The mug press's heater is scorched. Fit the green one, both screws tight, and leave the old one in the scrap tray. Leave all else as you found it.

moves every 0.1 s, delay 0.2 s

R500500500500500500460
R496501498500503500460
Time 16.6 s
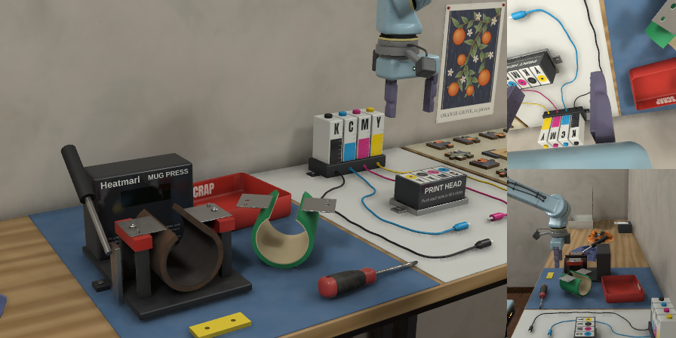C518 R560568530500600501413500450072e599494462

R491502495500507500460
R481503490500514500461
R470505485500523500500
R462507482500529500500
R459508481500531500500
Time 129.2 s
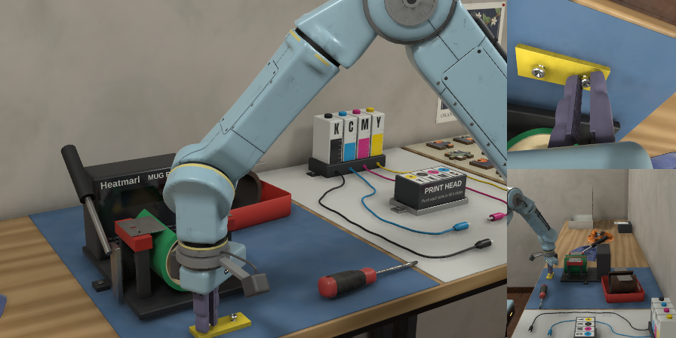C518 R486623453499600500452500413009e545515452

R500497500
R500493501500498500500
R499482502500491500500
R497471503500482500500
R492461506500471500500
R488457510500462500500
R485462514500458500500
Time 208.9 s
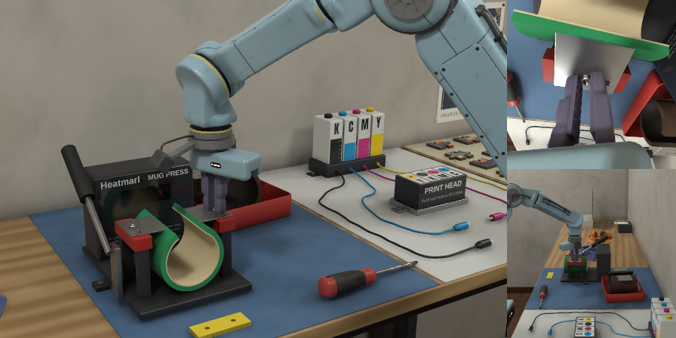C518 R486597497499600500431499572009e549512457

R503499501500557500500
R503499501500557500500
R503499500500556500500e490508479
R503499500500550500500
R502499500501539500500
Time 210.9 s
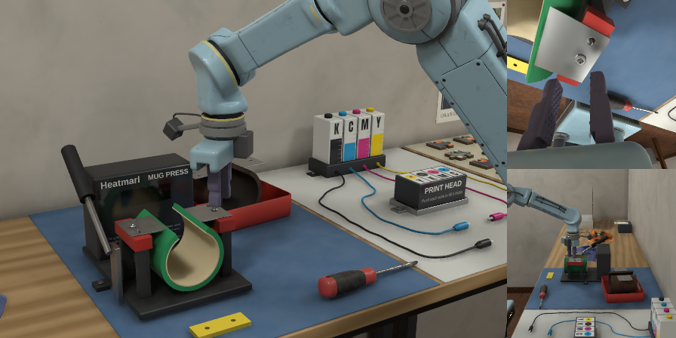C518 R492591496499600500513500599030e551511448

R517493493500445500500
R517493494500446500500
R517494494499446500522
R518496493498448501500
R519498492496451501500
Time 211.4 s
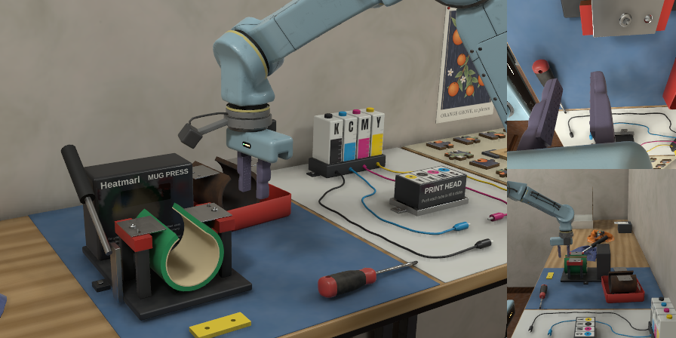C518 R501588493498600500421499562033e565503454

R521501491494454501500
R521503490491456500500
R522503490490456499500
R523504491491456498500
R525504491491455496500
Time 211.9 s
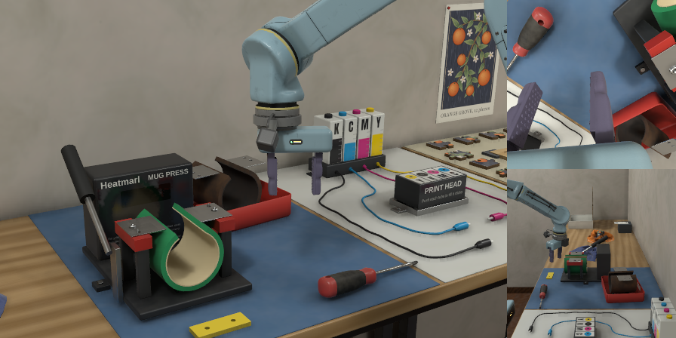C518 R513588488502599487402500478052e574500459

R527503491491452493500
R528504491492450492500
R529505492493449490500
R528507493495451489500
R525513495497455487500e492502493
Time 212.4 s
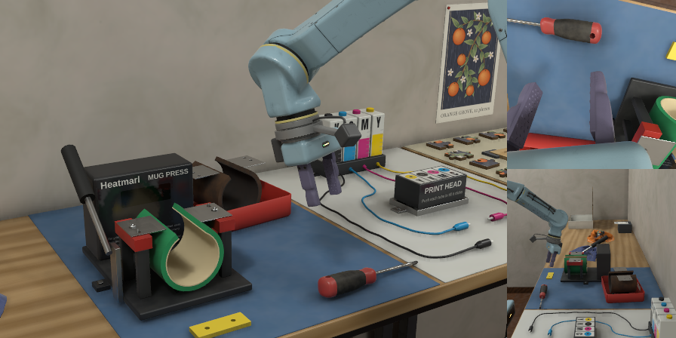C518 R528591483530595486458500409052e575499461

R522519496499460486500
R518526497501465484500
R515531499503469484500
R512531500505472486500
R512529500506474487500
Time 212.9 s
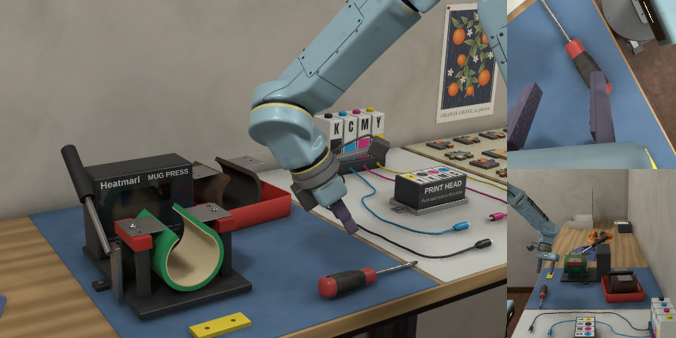C518 R539602482554582517529500404052e566503458

R508521499505481491500
R504513499503488494500
R502505500
hold
hold
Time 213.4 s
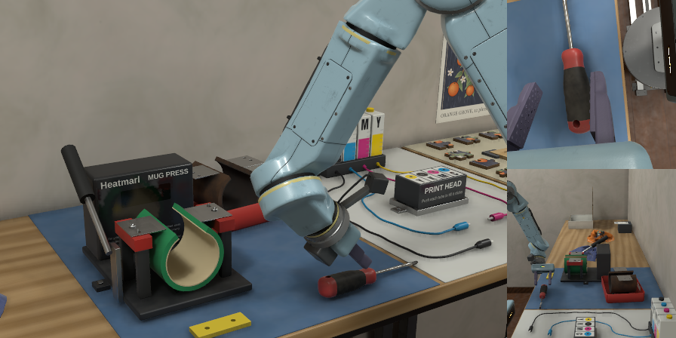C518 R543612481558571540557500418052e556507455

R500500500
R500502500
R500508501
R500514502
R499519502
R500521501
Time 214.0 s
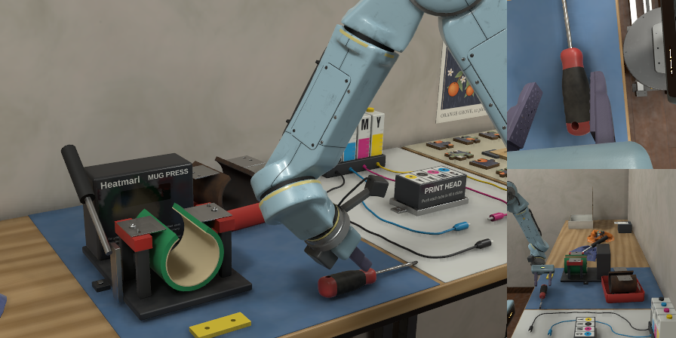C518 R543615482558571540557500418052e554509456

R500518500
R499512501
R498507502
R497503504
R498501503501500500500
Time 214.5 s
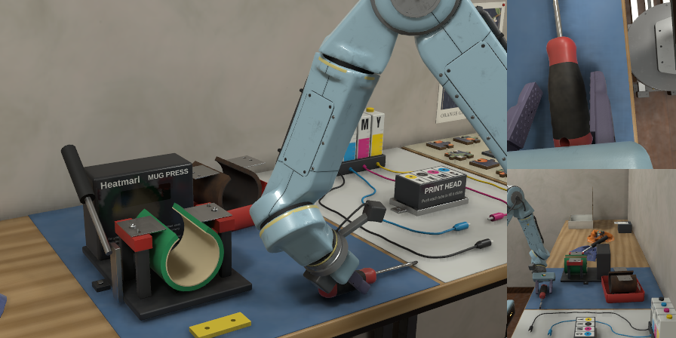C518 R542624482558571540557500418052e547514457

hold
hold
R500501501499500500460
R500501501499500500460
R500501500500500500460
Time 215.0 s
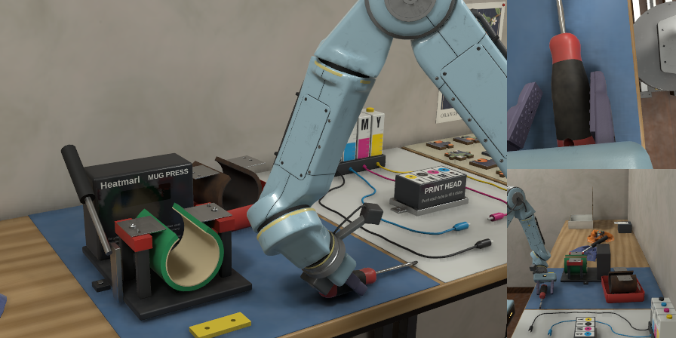C518 R542624483558571540557501418052e547514457

R501501499500500500460
R501501499500500500467
hold
hold
hold
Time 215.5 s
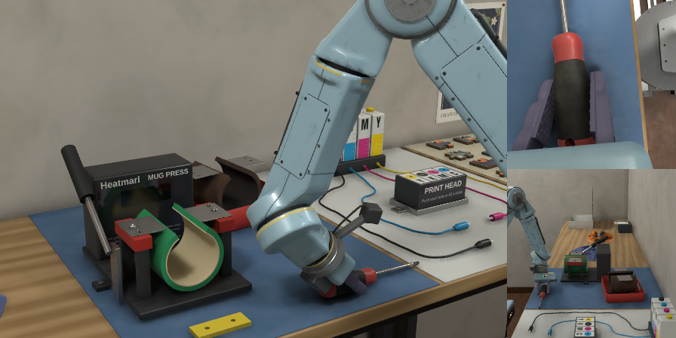C518 R542624484558571540557501418033e547514457

R501498499
R500494499499500501500
R497481499497500504500
R493467498494500508500
R490453496490499514500
R487446495488498518500
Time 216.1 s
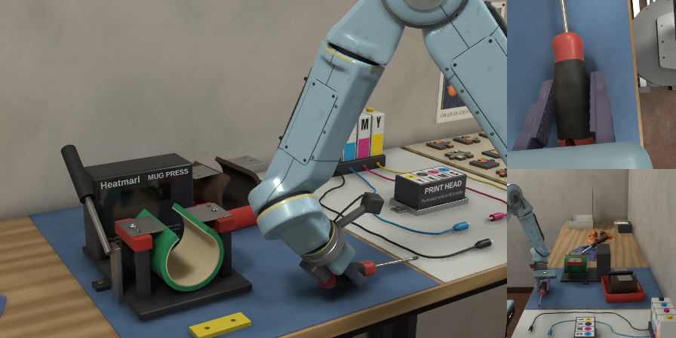C518 R540616483553577537557501418033e556508457

R484441492485495521500
R479438488482490523500
R477438486480486524500
R475444487479482522500
R475451491478481520500
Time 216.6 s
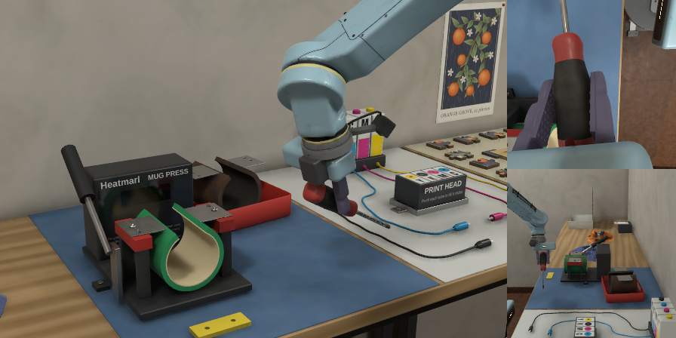C518 R531583477513598514568501427033e592494452

R474456496477481518500
R474460502477481516500
R471468510476482513500
R467473518475482512500
R463482527477482509500
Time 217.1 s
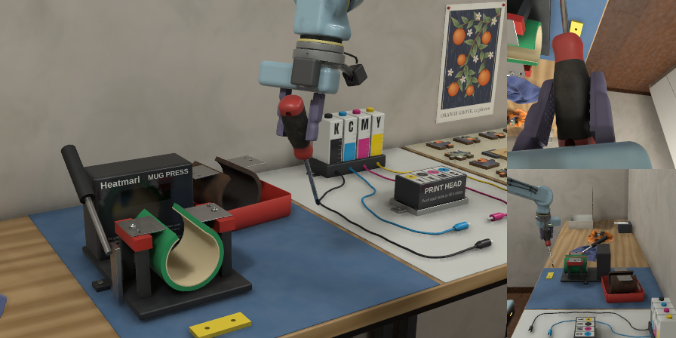C518 R517559476484594471590502456033e595494454

R461490534478483507500e444523548
R463500532482487504500
R467506525487491502500
R475510515493495501500
R481512508
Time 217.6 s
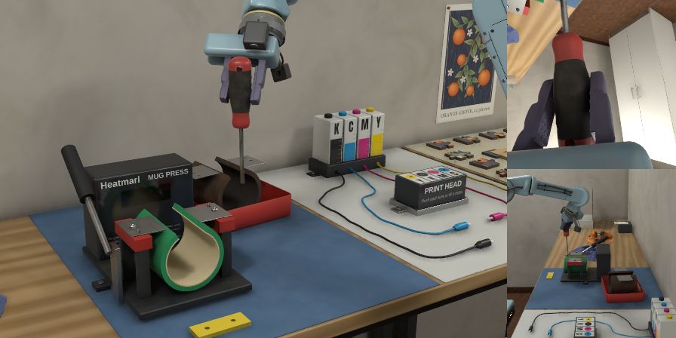C518 R498554491487576437598502481033e570505477

R488509503
R492506502
R496503501
hold
hold
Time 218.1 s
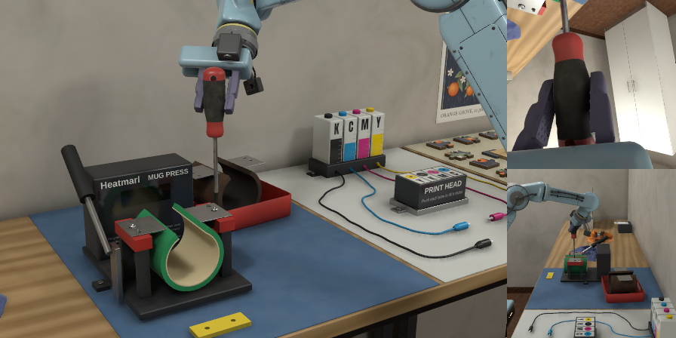C518 R491558493487575435598502483033e564510481

hold
R499500499499507500500
R498500498499516500500
R498500497500527501500
R496501496500536501500
R495500496500540501500
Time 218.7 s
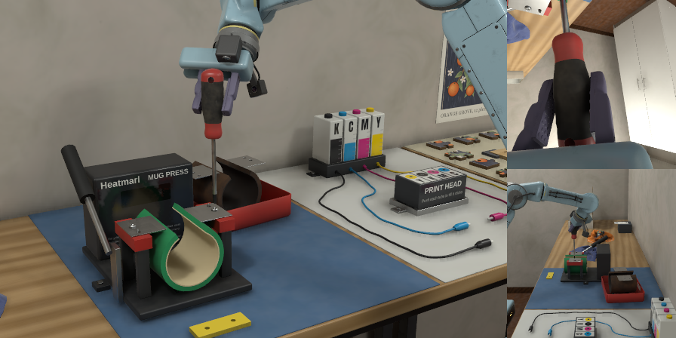C518 R490558493477574437594502467033e568506476

R495501498500539500500
R496500499500531500500
R497500499500521501500
R499500500500511501500
hold
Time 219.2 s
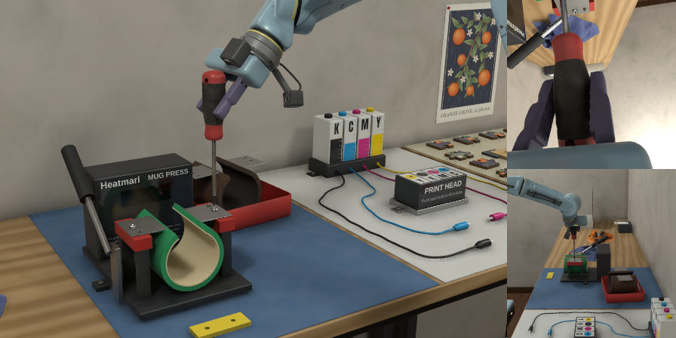C518 R488559492442573464555502417033e580498463

hold
hold
R500500500
R500502500
R501503501
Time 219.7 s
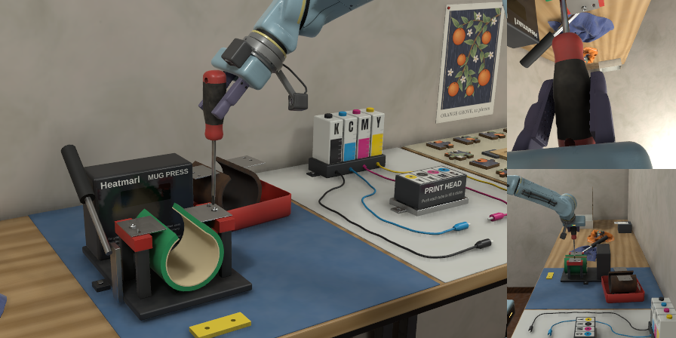C518 R488559491440573467550502414033e581497462

R501503501
R500503500500501499500
R500504500500502499500
R500504500501504500500
R499503499500510500500
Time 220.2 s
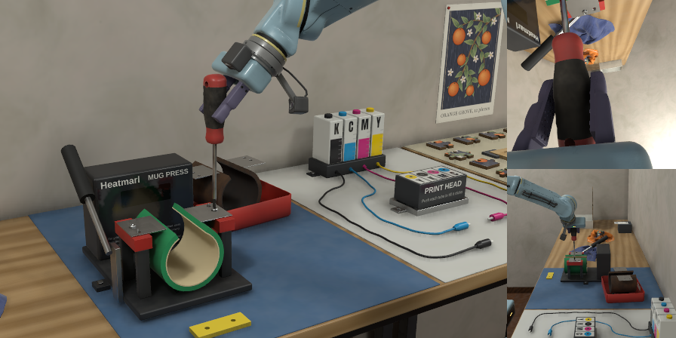C518 R488561492440573468549502413033e581498462

R497503500500516500500
R497504500500519499500
R497504500500519499500
R497503501500519499500
R497504501499519499500
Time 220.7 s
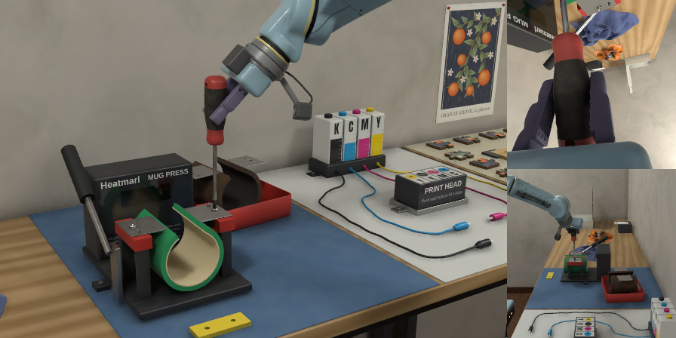C518 R487561491433573486523503403033e586496457

R497504501499520499500
R497504501500519499500
R497504501500519499500
R497504502499519499500
R497503502499519499500
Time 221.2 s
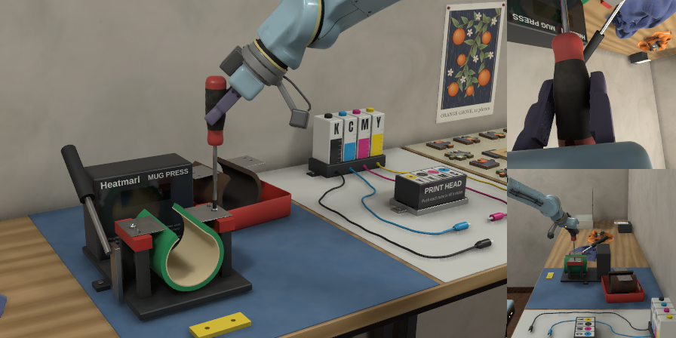C518 R486561492432572511487503401033e588495453

R497503502499519500500
R497504502500520500500
R497503502500519500500
R497503502500519500500
R498503503499520500500
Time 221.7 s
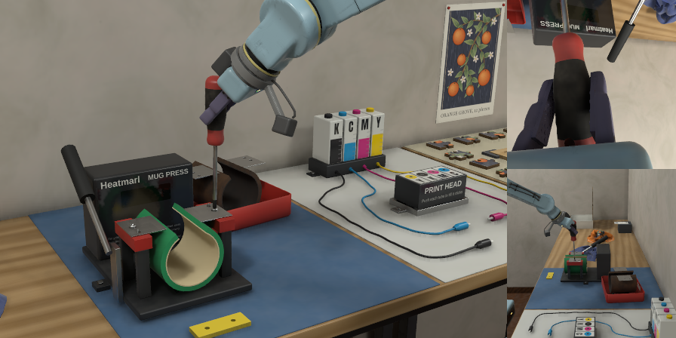C518 R484561493440573534453502412033e585495446

R498503503499520500500
R498503503499519500500
R498503503500519500500
R498503503500519500500
R499502503500519500500
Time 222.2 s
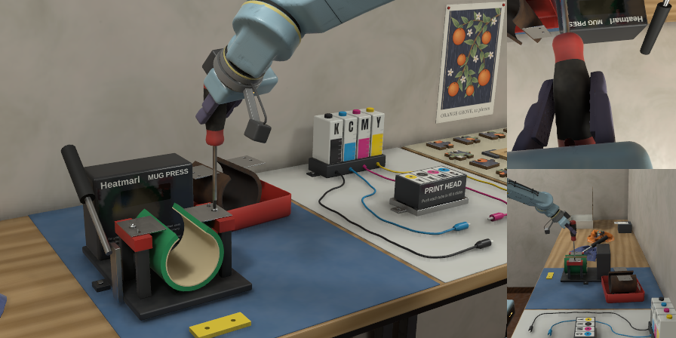C518 R483561494456573552425501434033e576499434

R499502503500520501500
R499503503500520500500
R499503503500520500500
R500503504500520501500
R501503504500520501500
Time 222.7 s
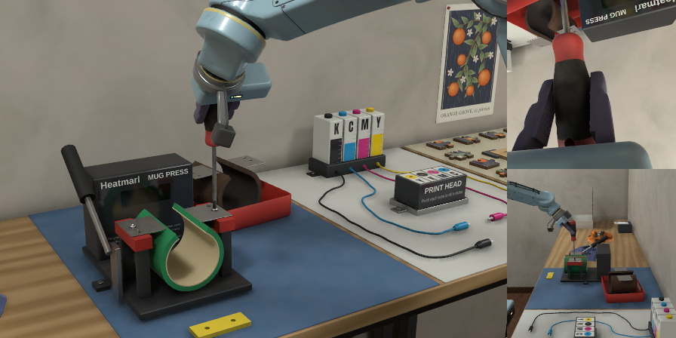C518 R483561495477573564407502464033e564505425

R501503504500520501500
R501503504500520501500
R500503503500515500500
R500503503500510500500
R501503503500508501500
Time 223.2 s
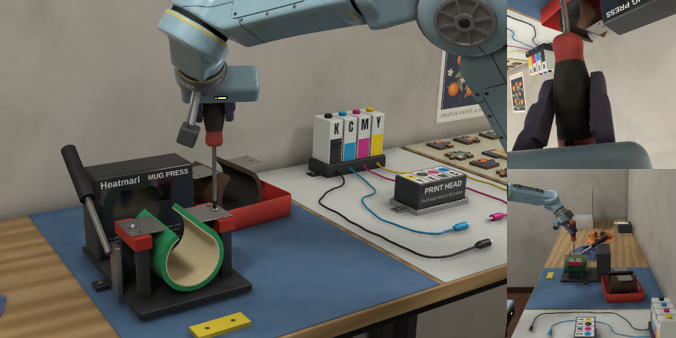C518 R483561497498573568400502495033e553513420

R501502502500508501500
R501503502500509500500
R501503502500509500500
R501503502501508500500
R501503502501508500500
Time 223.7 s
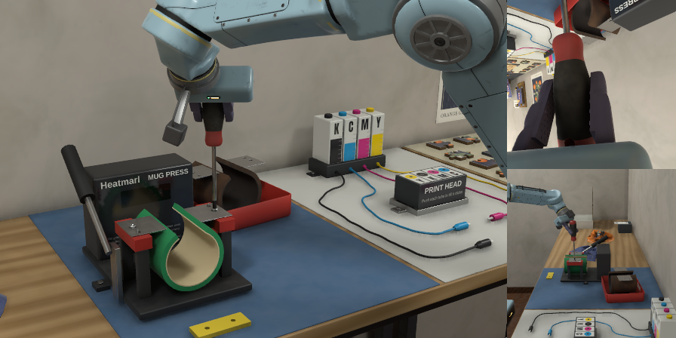C518 R483561497506574567400502508033e549516420

R500500500500499500500
hold
hold
hold
hold
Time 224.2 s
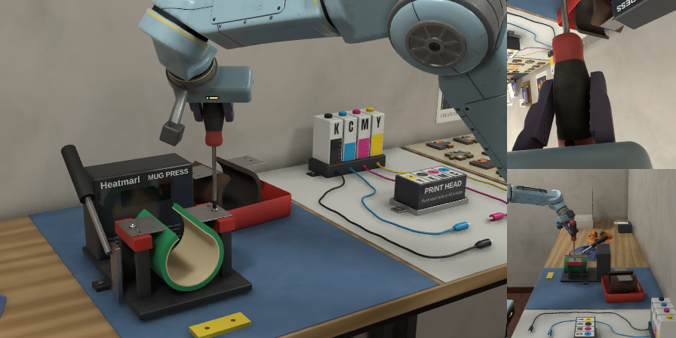C518 R483561498507573568400502509033e549517420

R500498500
R499496499500499500500
R496491497500495500500
R492487494499489500500
R486485489499480500500
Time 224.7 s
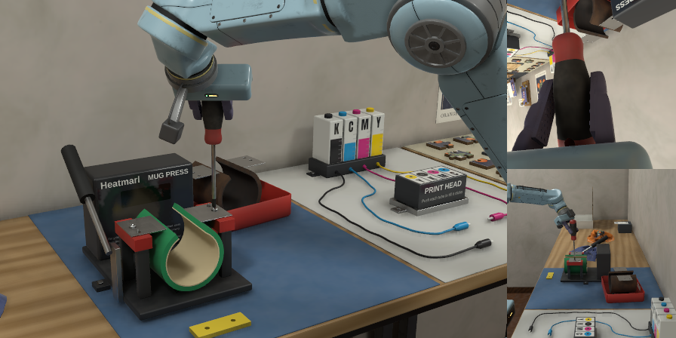C518 R483559497505573568400502506033e550516420

R481485486500471500500
R480489484500466500500
R482495484500464501500
R483498484500463501500
R485499484499463500500
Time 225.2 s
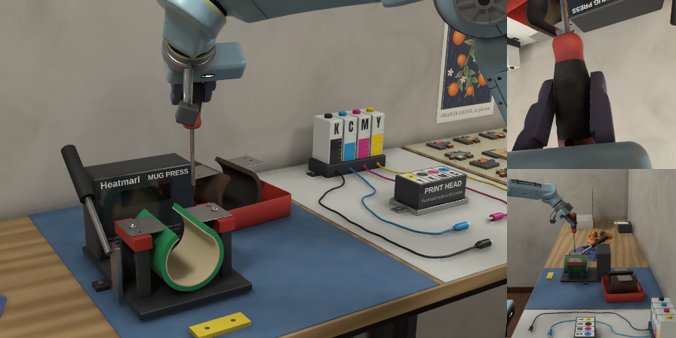C518 R473553490470574560411502454033e563506426

R486500486499465500500
R487500487500467500500
R488500488500470500500
R490500490500472500500
R491500491500473500500
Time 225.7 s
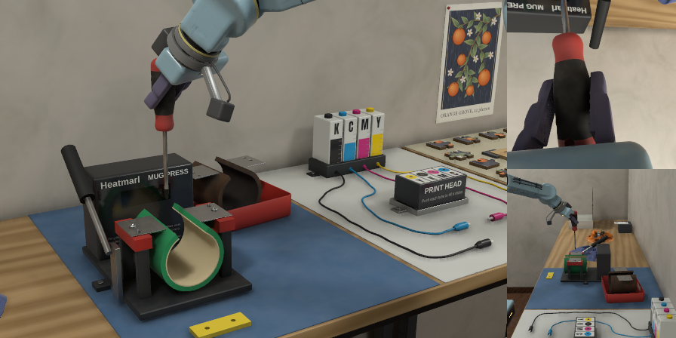C518 R466553482440574531456502410033e572499442

R490502490499473500500
R489505490499473500500
R490508492500477500500
R491511492500482500500
R492512494499487500500
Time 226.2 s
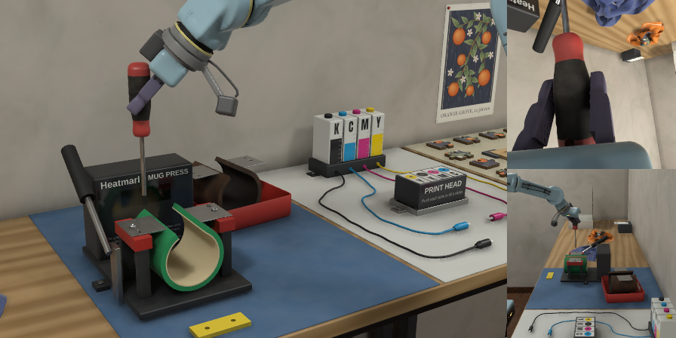C518 R460554476432574500503502400033e571500454

R495508497499492500500e492504505
R498504498500496500500
hold
hold
hold
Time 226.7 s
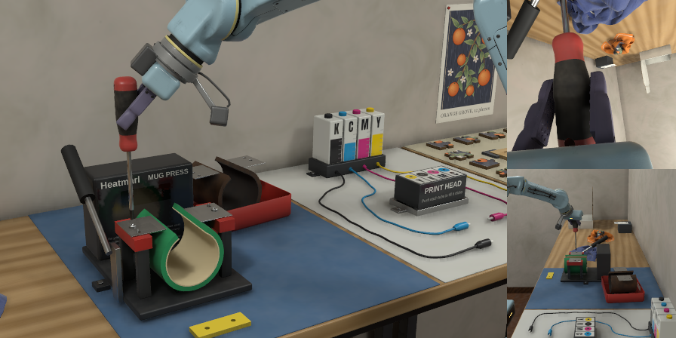C518 R458558474433574490517502401033e568502457

R501500500500492500500
R502500500500483500500
R504501501500475500500
R505501500500469500500
R505501501500465500500
R506501502500462500500
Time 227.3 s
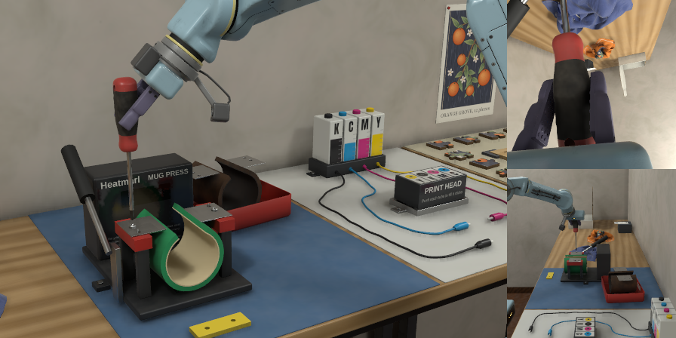C518 R459558474439574472544503410033e565504466

R505501502500467500500
R504501503499476500500
R502500501500486500500
hold
hold
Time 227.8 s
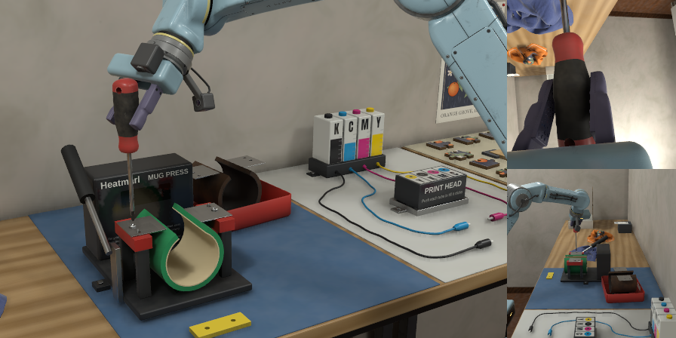C518 R462559475464574444586503448033e557513479

hold
hold
R500501500
R500503500
R500504500
R500503501
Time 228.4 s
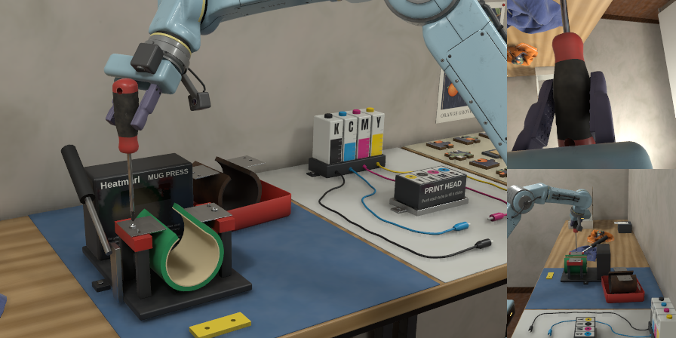C518 R462559475465575444587503450033e556513479

R500503500500501500500
R500504500500503500500
R499504499500509500500
R498504499500515499500
R498504499500518499500
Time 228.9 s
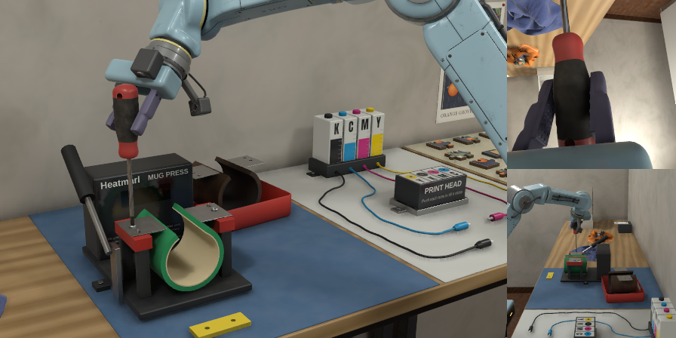C518 R461561475462574445584503447033e558512478

R497504499500519499500
R497504500500519498500
R497505500500519498500
R497504500500519499500
R497504500500519499500
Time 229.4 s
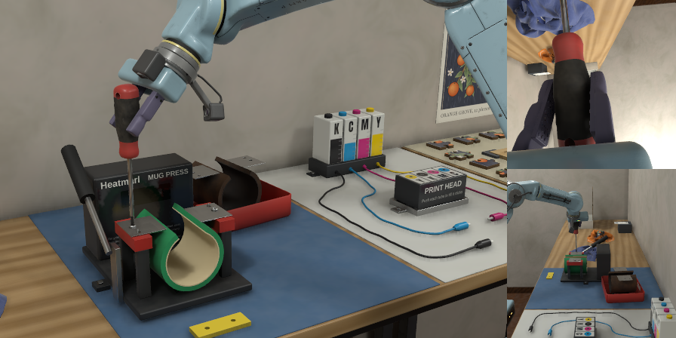C518 R460561475446574460562503422033e564506470

R497504500500519499500
R497503500500519499500
R497504500500519499500
R497504501499519499500
R496504501499520499500
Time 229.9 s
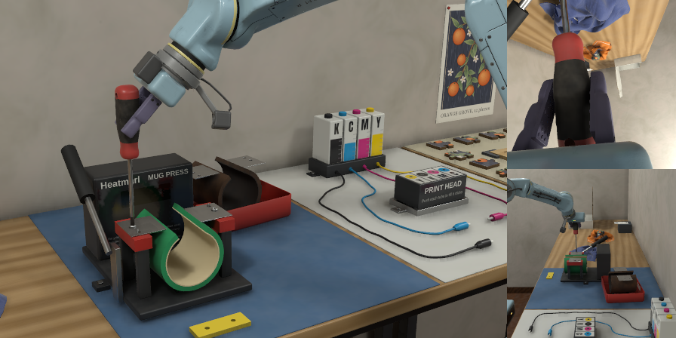C518 R459561474435574481531503405033e567502461

R496504501500520499500
R497505501500520499500
R497505502499520499500
R497504503499520499500
R496504502499520499500
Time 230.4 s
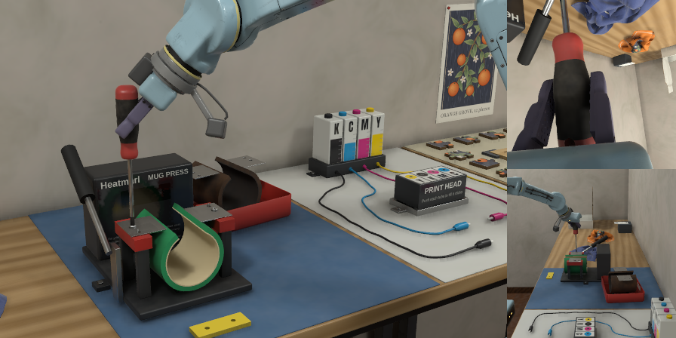C518 R457561475433574505496503400033e567502450

R497504502500517500500
R498504502500512500500
R498504502499509500500
R498504502499508500500
R498504501500508500500
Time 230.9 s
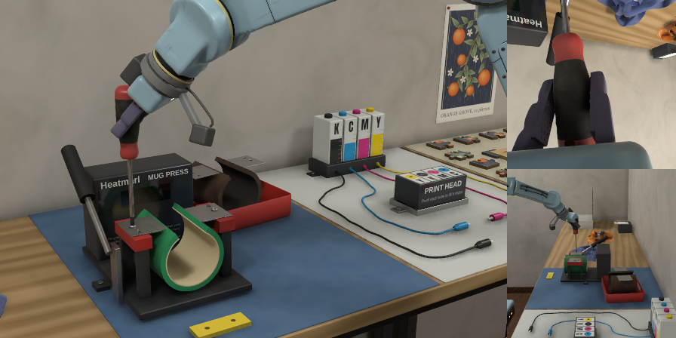C518 R456561476436574522469502405033e564503441

R499504501500508500500
R499504501500508500500
R499504502499508500500
R498504502499508500500
R498504502500509500500
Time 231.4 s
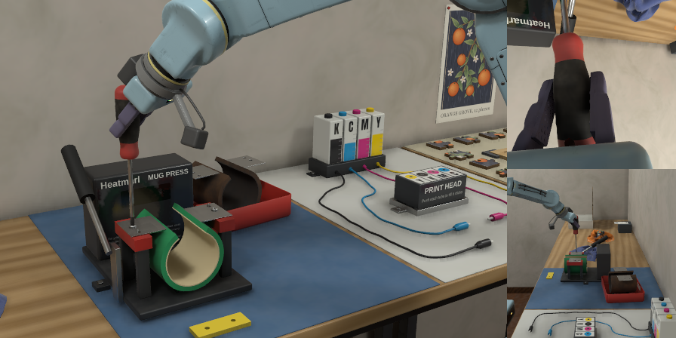C518 R456561476439574529459502409033e562504436

R498504501500509500500
R499504501500508500500
R499504502499508500500
R500500500500498500500
hold
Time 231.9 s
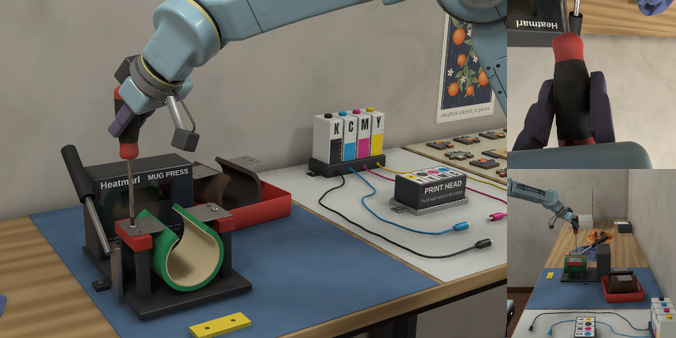C518 R455561476443574536448502414033e559506432

hold
hold
hold
R500498500
R501495500
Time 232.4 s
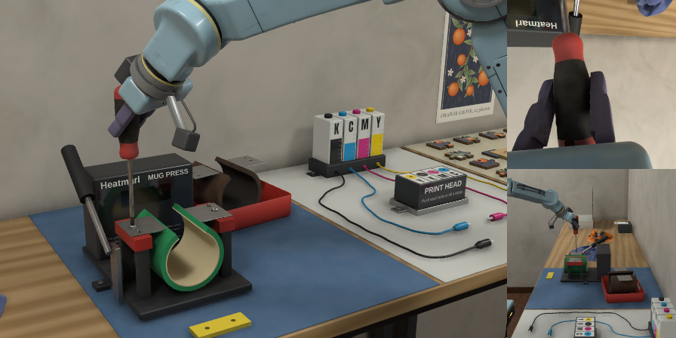C518 R455561476442574534451502413033e560506433

R507489501500497500500
R516484501500493499500
R530483503499487497500
R541485504497482494500
R547491505497478490500
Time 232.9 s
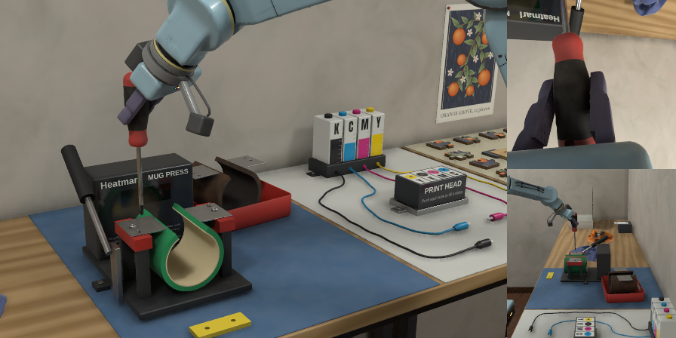C518 R462555477440575528461502408033e569501439

R548499503497475487500
R550504500498473485500
R552506498499472484500
R551512496501473481500
R548520497504477478500
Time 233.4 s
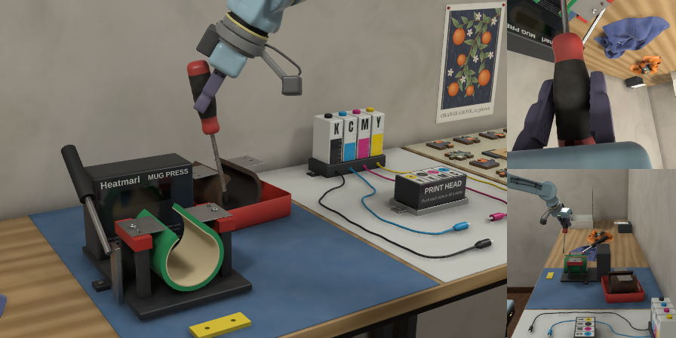C518 R490554478454589499507503400033e588495449

R545533500507481473500
R542544504510485469500
R542555505512487466500e471507493
R545559505514488467500
R549564506516489468500
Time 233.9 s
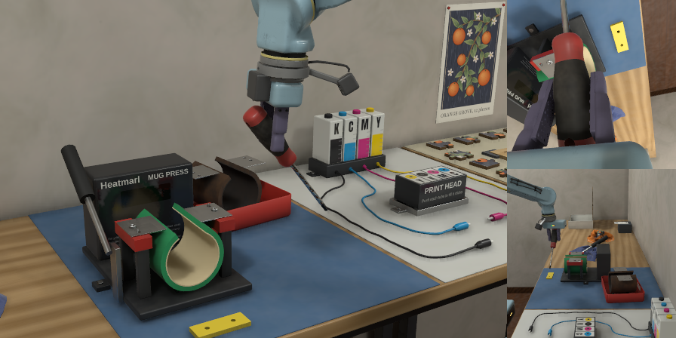C518 R514574479503600504541503409033e584496449

R550565507517490469500
R543563507516492473500
R532559507514495479500
R523553506511498483500e444532484
R515544504508499488500e450533485
